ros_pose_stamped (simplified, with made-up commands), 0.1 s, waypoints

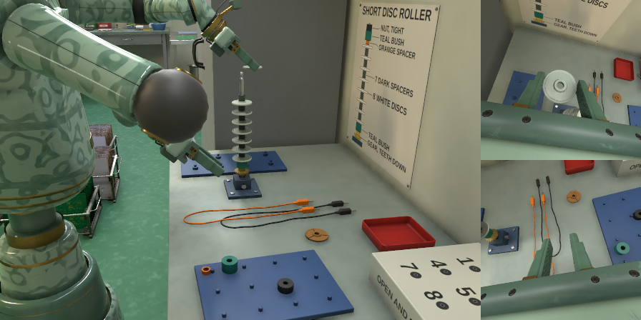R 397 -164 168, 72 -6 -69, -8 -100 0, 28. L 570 118 331, 72 -11 -69, -15 -99 1, 50. Base. Camera 211 -945 501, 27 89 -37, 96 -29 0
right_pose: {position: {x: 0.3967, y: -0.1638, z: 0.1677}, orientation: {x: 0.918, y: -0.037, z: 0.394, w: 0.014}}
right_gripper: {position: 0.0283}
left_pose: {position: {x: 0.5700, y: 0.1183, z: 0.3306}, orientation: {x: 0.916, y: -0.065, z: 0.394, w: 0.033}}
left_gripper: {position: 0.0500}
base: {forward: 0.0000, left: 0.0000, turn_left: 0.000}

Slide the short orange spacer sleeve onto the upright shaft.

right_pose: {position: {x: 0.3877, y: -0.1865, z: 0.1519}, orientation: {x: 0.918, y: -0.059, z: 0.392, w: 0.027}}
left_pose: {position: {x: 0.5594, y: 0.1027, z: 0.3503}, orientation: {x: 0.915, y: -0.089, z: 0.392, w: 0.042}}
left_gripper: {position: 0.0479}
